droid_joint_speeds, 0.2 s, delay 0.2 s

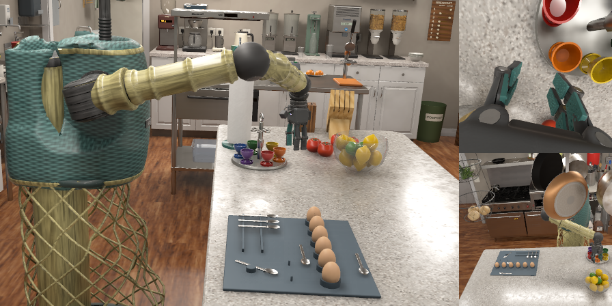R joints 107 0 70 83 -70 -72 -131, 717 257 95, 2 2 -100, -46 89 1, 58. Torso joints 686. Base. Camera 750 -1898 665, -13 95 -28, 99 15 4

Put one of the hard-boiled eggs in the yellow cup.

[0.07, 0.35, -0.11, 0.16, -0.05, 0.05, 0.36, 0.49, -0.004, 0.000, 0.000, 0.00]
